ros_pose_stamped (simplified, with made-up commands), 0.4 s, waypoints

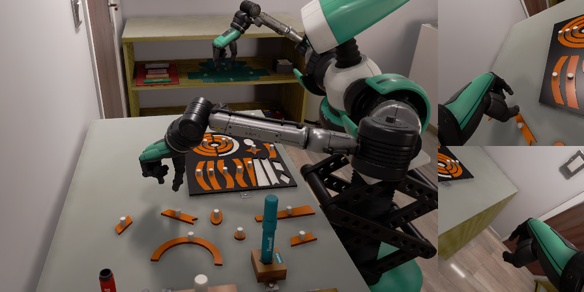R 418 -378 115, 0 0 -100, 96 26 0, 15, tips 15 25 124, 15 68 125, 6 44 74, -9 40 65, -21 39 59. L 642 270 60, 0 -2 -100, -70 71 -1, 16, tips 15 -25 124, 15 -68 125, 6 -43 74, -10 -41 66, -22 -38 59. Base. Camera 628 999 550, -12 -87 -48, -99 14 0
right_pose: {position: {x: 0.4181, y: -0.3778, z: 0.1148}, orientation: {x: 0.606, y: 0.795, z: 0.000, w: 0.001}}
right_gripper: {position: 0.0155}
right_thumb: {thumb_x: 0.0149, thumb_y: 0.0254, thumb_z: 0.1243}
right_index: {index_x: 0.0153, index_y: 0.0682, index_z: 0.1250}
right_middle: {middle_x: 0.0065, middle_y: 0.0435, middle_z: 0.0740}
right_ring: {ring_x: -0.0095, ring_y: 0.0397, ring_z: 0.0655}
right_little: {little_x: -0.0210, little_y: 0.0385, little_z: 0.0591}
left_pose: {position: {x: 0.6421, y: 0.2705, z: 0.0603}, orientation: {x: 0.378, y: -0.926, z: 0.007, w: 0.005}}
left_gripper: {position: 0.0157}
left_thumb: {thumb_x: 0.0152, thumb_y: -0.0252, thumb_z: 0.1241}
left_index: {index_x: 0.0154, index_y: -0.0685, index_z: 0.1253}
left_middle: {middle_x: 0.0064, middle_y: -0.0434, middle_z: 0.0743}
left_ring: {ring_x: -0.0102, ring_y: -0.0406, ring_z: 0.0656}
left_little: {little_x: -0.0215, little_y: -0.0385, little_z: 0.0591}
base: {forward: 0.0000, left: 0.0000, turn_left: 0.000}

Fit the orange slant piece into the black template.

right_pose: {position: {x: 0.4186, y: -0.3779, z: 0.1150}, orientation: {x: 0.606, y: 0.795, z: 0.000, w: 0.000}}
right_gripper: {position: 0.0158}
right_thumb: {thumb_x: 0.0149, thumb_y: 0.0255, thumb_z: 0.1243}
right_index: {index_x: 0.0152, index_y: 0.0680, index_z: 0.1250}
right_middle: {middle_x: 0.0064, middle_y: 0.0436, middle_z: 0.0742}
right_ring: {ring_x: -0.0096, ring_y: 0.0391, ring_z: 0.0654}
right_little: {little_x: -0.0207, little_y: 0.0385, little_z: 0.0591}
left_pose: {position: {x: 0.7329, y: 0.3306, z: 0.0542}, orientation: {x: 0.527, y: -0.850, z: 0.000, w: -0.002}}
left_gripper: {position: 0.0169}
left_thumb: {thumb_x: 0.0153, thumb_y: -0.0252, thumb_z: 0.1241}
left_index: {index_x: 0.0149, index_y: -0.0689, index_z: 0.1252}
left_middle: {middle_x: 0.0064, middle_y: -0.0435, middle_z: 0.0745}
left_little: {little_x: -0.0212, little_y: -0.0385, little_z: 0.0593}
base: {forward: 0.0001, left: -0.0001, turn_left: 0.000}
